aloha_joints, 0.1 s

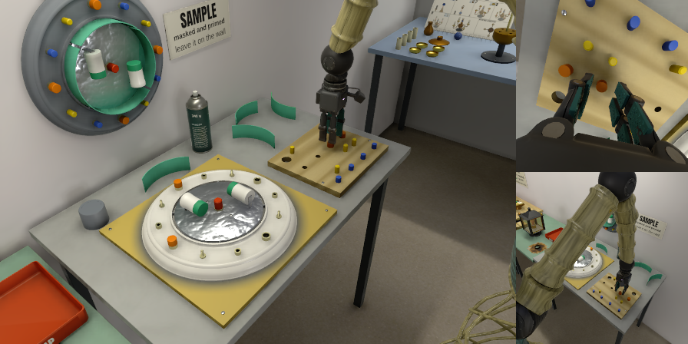R joints 148 28 -33 121 -9 -18 -9, 476 -588 47, -1 0 -100, 43 90 0, 39. Torso joints 630. Base. Camera 577 494 691, 9 -80 -59, -100 -9 -3
[2.588, 0.489, -0.582, 2.119, -0.149, -0.314, -0.151, 0.35, 0.630, 0.000, 0.000, 0.000]

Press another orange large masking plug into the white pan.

[2.586, 0.487, -0.582, 2.119, -0.148, -0.313, -0.150, 0.35, 0.630, 0.000, 0.000, 0.000]
